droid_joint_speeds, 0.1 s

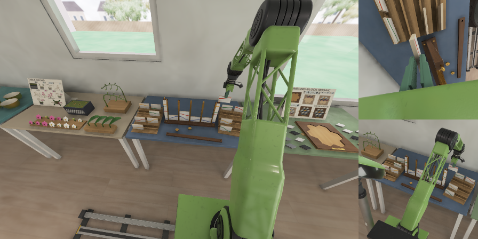R joints 6 41 92 0 47 -90, 909 -89 1018, 0 0 -100, -99 11 0, 10. Torso joints 663. Base. Camera 21 204 1588, 71 8 -70, 11 -99 0

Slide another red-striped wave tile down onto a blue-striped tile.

[-0.18, -0.22, 0.04, 0.05, 0.18, -0.04, 0.94, -0.001, 0.000, 0.000, 0.00]
